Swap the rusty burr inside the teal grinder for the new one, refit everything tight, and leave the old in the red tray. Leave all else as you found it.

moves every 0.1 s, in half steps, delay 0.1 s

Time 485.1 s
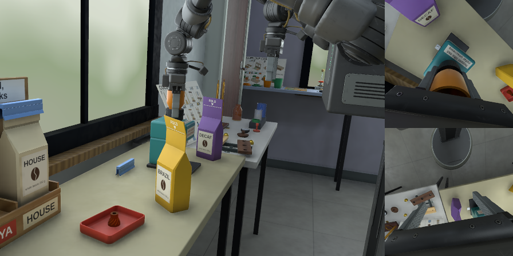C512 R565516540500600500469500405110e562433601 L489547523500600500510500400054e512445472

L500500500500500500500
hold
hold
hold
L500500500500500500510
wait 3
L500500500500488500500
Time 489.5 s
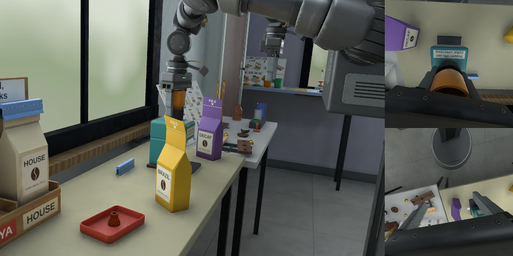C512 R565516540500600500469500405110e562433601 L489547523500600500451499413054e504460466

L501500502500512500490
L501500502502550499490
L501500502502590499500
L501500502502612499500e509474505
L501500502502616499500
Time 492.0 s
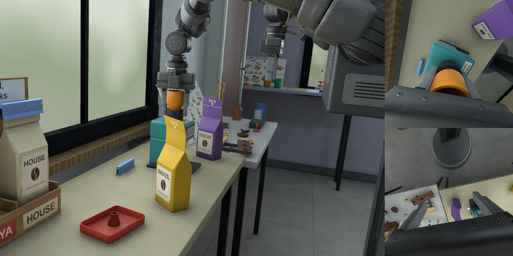C512 R565516540500600500469500405110e562433601 L489547523500600500597500476054e510449470

L500500500500618500500e500500500
L500500500500620500500
L500500500500618500500
L500500500500612500500
L500500500500594500500
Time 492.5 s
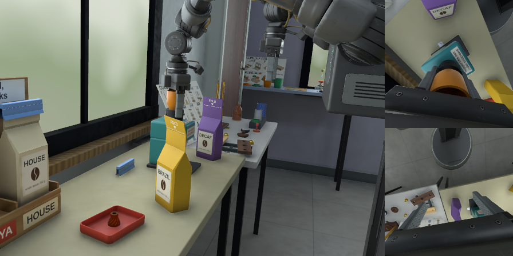C512 R565516540500600500469500405110e562433601 L489547523500600500532500405054e511447471

L500500500500568500500
L500500500500536500500
hold
hold
L500500500500500500510
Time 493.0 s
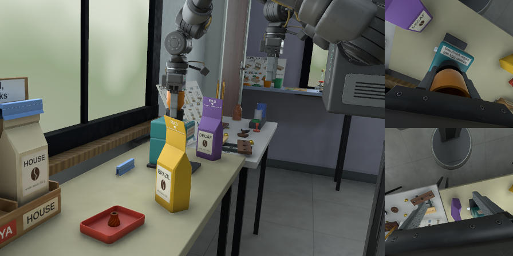C512 R565516540500600500469500405110e562433601 L489547523500600500492500400054e513444473

hold
hold
hold
hold
L500500500500474500500
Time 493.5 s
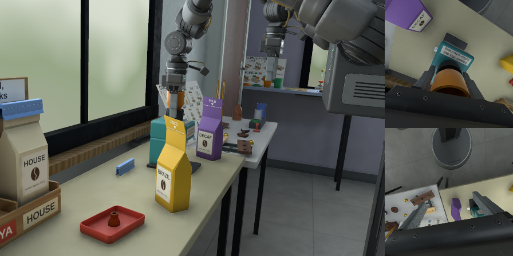C512 R565516540500600500469500405110e562433601 L489547523500600500492500400064e513444473

L500500500500432500500
L501500502500400500500
L500500500500390500500
L500500500500388500500
L500498500500388500500
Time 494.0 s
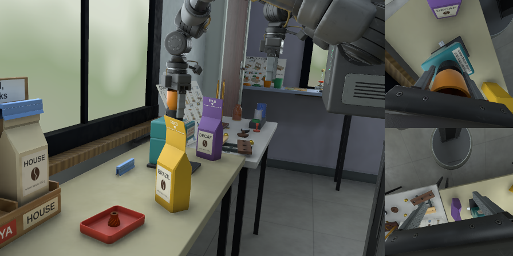C512 R565516540500600500469500405110e562433601 L489548523500600500555500417064e510448471

L500498500500388500500
L500500500500388500500
L500502500498388501500
L500500500498388501500
L502500499500390500500
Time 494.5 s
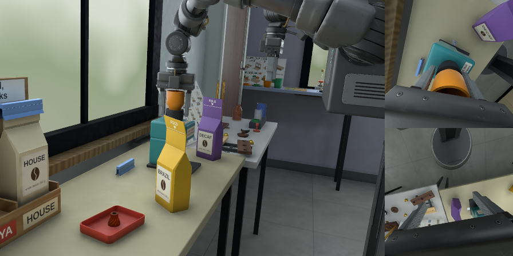C512 R565516540500600500469500405110e562433601 L489547523500600500600499498064e507454468

L502500499501388502500
L499500498500388500500e497508497
L500500500500388500500
L500498500500388500500e501498502
L501500502500388500500e499504503
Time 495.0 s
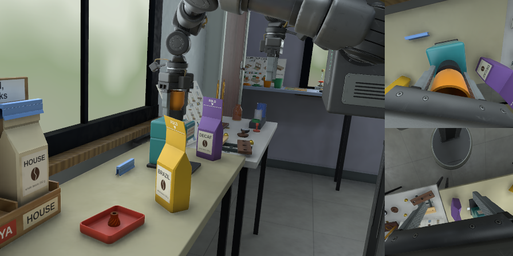C512 R565516540500600500469500405110e562433601 L489547523500600500559500581064e505458466

L500500500498388501500e502498504
L502502499500388500500e502496504
L501500497500386500500e502496504
L500498500500388500500e500500500
L500498500500388500500e500502500
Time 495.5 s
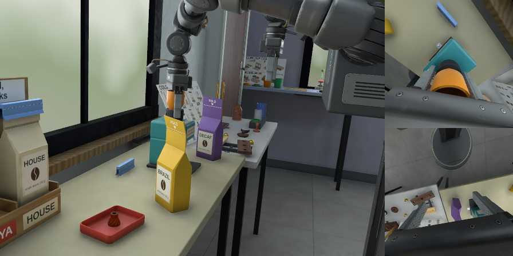C512 R565516540500600500469500405110e562433601 L489547523500600500468500595064e505458467

L500500500500388500500e500500500
L500500500500388500500e500500500
L500500500500386500500e501496502
L500500500500416500500
L500500500500456500500
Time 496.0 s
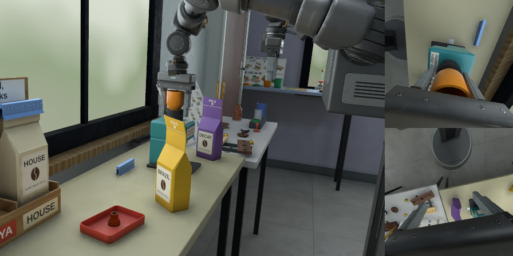C512 R565516540500600500469500405110e562433601 L489547523500600500404500529064e505458467

hold
L502500499500498500460
L502500499500502500460
L500500500500502500460
L500500500500500500460
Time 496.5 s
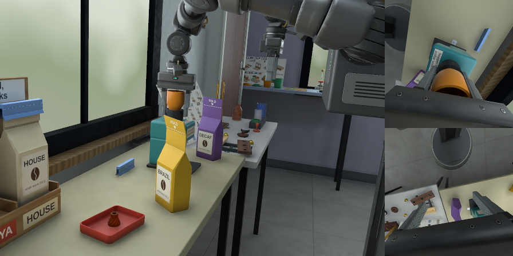C512 R565516540500600500469500405110e562433601 L489547523500600500402500518054e505459467

L500498500500500500490
L500498500500520500490
L500500500500550500490e506484504
L500500500500570500500
L500500500500578500500
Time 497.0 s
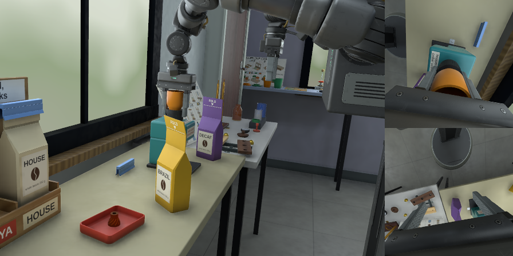C512 R565516540500600500469500405110e562433601 L489547523500600500408500538054e505457467

L500500500500580500500
L500500500500580500500
L500500500500580500500
L500500500500580500500e513476509
L500500500500580500500
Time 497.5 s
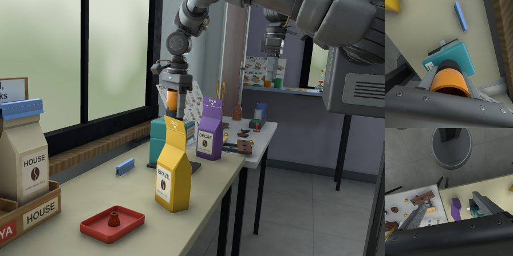C512 R565516540500600500469500405110e562433601 L489548523500600500452500588054e507453468

L500500500500580500500
L500500500500580500500
L498500501500580500500e504494505
L498500501500580500500
L498500501500580500500e499502503
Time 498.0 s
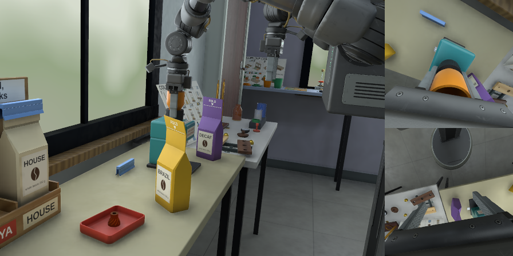C512 R565516540500600500469500405110e562433601 L489548523500600500519500598054e509449470

L498500501500580500500
L498500501500580500500e501500502
L499500503500580500500e500502500
L499500503500580500500
L499500503500578500500e498504501
